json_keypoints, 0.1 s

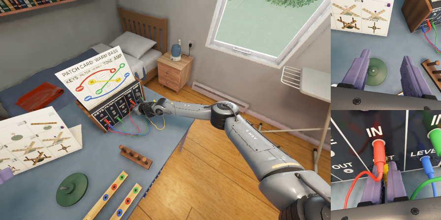R 754 -88 55, 77 29 -57, 35 -94 1, 11. L 458 328 355, 64 -8 -77, -12 -99 1, 50. Base. Camera 224 -36 688, 51 -29 -81, -49 -87 0
{"right": {"points": [661.2, -123.0, 123.2, 748.3, -74.0, 55.0, 759.2, -102.8, 55.2]}, "left": {"points": [382.1, 337.8, 446.7, 454.2, 293.4, 354.8, 462.5, 363.0, 354.4]}, "base": [0.0, 0.0, 0.000]}

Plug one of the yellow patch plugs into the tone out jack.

{"right": {"points": [660.9, -123.5, 123.7, 751.0, -79.5, 56.9, 758.0, -98.3, 57.0]}, "left": {"points": [382.9, 337.8, 447.5, 455.2, 293.5, 355.6, 463.5, 363.1, 355.2]}, "base": [0.2, 0.1, 0.000]}
